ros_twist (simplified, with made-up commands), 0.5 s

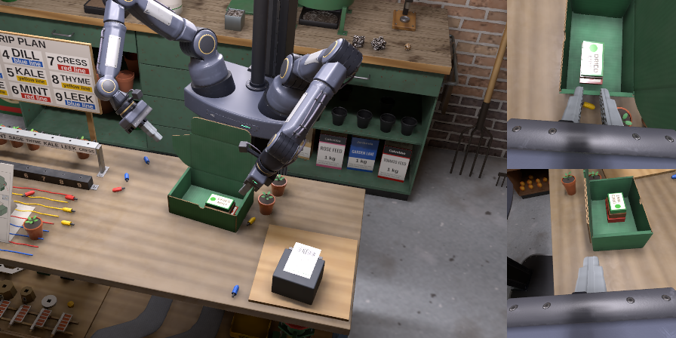R 459 -120 988, -9 75 -65, 99 12 0, 0. L 512 234 967, 1 -49 -87, -100 -9 4, 23. Base. Camera 1687 819 2160, -69 -33 -65, -46 89 4

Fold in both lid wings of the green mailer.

right_twist: {linear: {x: -0.002, y: 0.004, z: -0.002}, angular: {x: 0.00, y: 0.00, z: 0.00}}
right_gripper: {position: 0.000}
left_twist: {linear: {x: -0.116, y: 0.163, z: 0.044}, angular: {x: -0.47, y: -0.10, z: 0.04}}
left_gripper: {position: 0.000}
cmd_vel: {linear: {x: 0.000, y: 0.000}, angular: {z: 0.000}}
